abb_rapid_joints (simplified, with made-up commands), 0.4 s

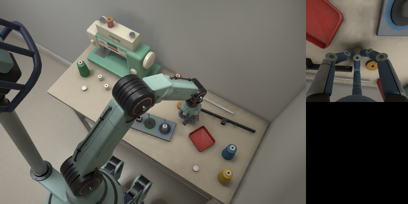R joints 19 29 97 5 43 -96, 467 -171 30, 0 0 -100, 29 96 0, 19, tips 0 -17 147, 15 9 147, -16 9 146. Torso joints 143. Base. Camera -53 -358 1230, 36 28 -89, 56 -83 -3
MoveAbsJ [19.2,29.3,97.3,5.2,42.7,-95.7], v10, fine, tool0;
g_MoveTo 19.0;
Set_thumb [0.0,-16.9,146.6];
Set_index [15.3,8.7,146.6];
Set_middle [-15.6,8.9,146.0];
Set_torso [143.0];
Set_base [0.0,0.0,0.0];

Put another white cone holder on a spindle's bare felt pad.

MoveAbsJ [19.2,29.1,97.3,5.2,42.9,-95.7], v10, fine, tool0;
g_MoveTo 0.9;
Set_thumb [0.0,-4.0,138.7];
Set_index [-2.9,-1.3,134.7];
Set_middle [3.1,-1.8,134.3];
